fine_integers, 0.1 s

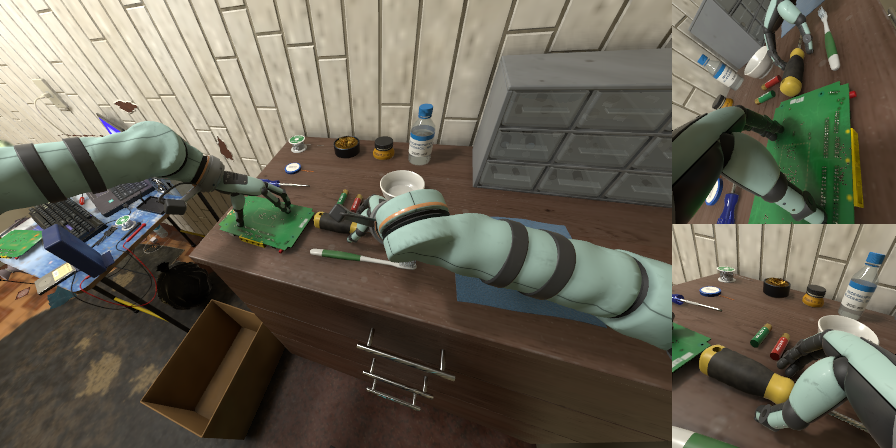R 560 144 17, 2 57 -82, 100 -3 0, 45, tips 12 11 104, 18 68 105, 4 69 105. L 539 337 25, 2 -2 -100, -59 81 -3, 81, tips 12 11 103, 18 -89 104, 3 -90 105. Camera 270 34 367, 60 32 -73, 33 -93 -13
55995,14443,1694,-19066,-18443,-6038,4537,1232,1055,10410,1771,6824,10529,359,6879,10488,53913,33726,2505,-9687,29745,-395,8060,1246,1080,10313,1782,-8903,10426,345,-8974,10510

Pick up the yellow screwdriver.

56046,14458,1668,-19071,-18433,-6030,3952,1232,1505,10410,1771,6424,10529,359,6528,10488,53846,33762,2126,-9669,29830,-246,8060,1269,1032,10331,1782,-8901,10427,343,-8950,10526
